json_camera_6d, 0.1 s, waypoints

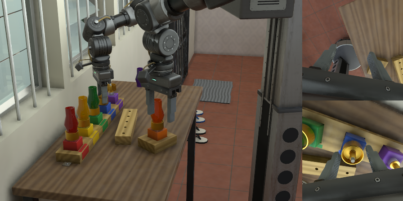R -192 -12 1713, 1 93 37, -34 -35 88, 55. L 27 37 1208, 1 93 37, -70 -25 67, 67. Base. Camera 1511, -1 -93 -37
{"right": {"position": [-0.192, -0.012, 1.713], "rotation": [-0.941, 0.131, -0.311, -0.338, -0.346, 0.875], "gripper": 0.055}, "left": {"position": [0.027, 0.037, 1.208], "rotation": [-0.713, 0.264, -0.649, -0.701, -0.255, 0.666], "gripper": 0.067}, "base": [0.000, 0.000, 0.000]}

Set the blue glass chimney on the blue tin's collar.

{"right": {"position": [-0.192, -0.052, 1.696], "rotation": [-0.939, 0.133, -0.316, -0.343, -0.346, 0.873], "gripper": 0.055}, "left": {"position": [0.027, 0.037, 1.209], "rotation": [-0.710, 0.265, -0.652, -0.704, -0.254, 0.663], "gripper": 0.067}, "base": [0.000, 0.000, 0.001]}
